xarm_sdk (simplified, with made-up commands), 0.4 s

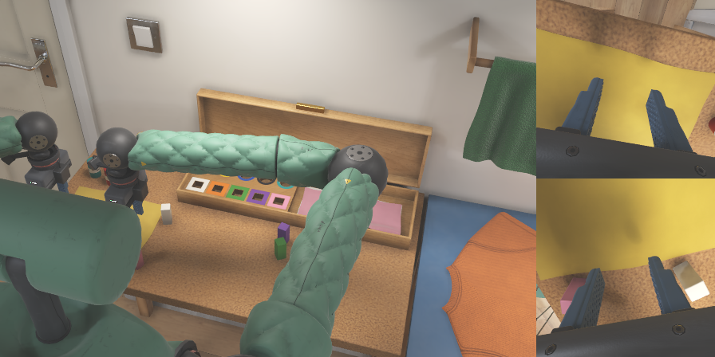R 571 203 870, 0 0 -100, 100 0 0, 46. L 574 403 867, 0 0 -100, 100 0 0, 46. Base. Camera -289 -382 1882, 71 21 -67, 29 -96 0
right.set_servo_cartesian([571.0, 203.2, 869.7, 179.9, 0.3, 90.0])
right.set_gripper_position(357)
left.set_servo_cartesian([574.5, 402.7, 867.0, -179.8, 0.0, 89.8])
left.set_gripper_position(352)
base.move(0.0, 0.0, 0.0)

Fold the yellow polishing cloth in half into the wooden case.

right.set_servo_cartesian([567.0, 206.2, 819.0, 179.9, 0.2, 90.0])
left.set_servo_cartesian([569.9, 406.9, 818.6, -179.9, -0.1, 89.8])
base.move(0.0, 0.1, 0.0)
